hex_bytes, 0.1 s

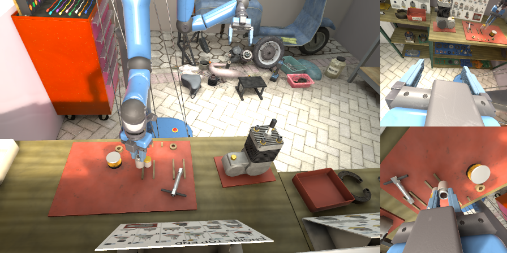R -133 695 495, -1 100 -1, -93 0 37, 24. L 300 525 1114, -3 54 -84, -100 0 4, 94. Base. Camera 803, 6 72 69, 100 -8 0

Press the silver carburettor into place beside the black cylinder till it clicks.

7E36D87B880A7FE683FD6800800800800800800000800800800
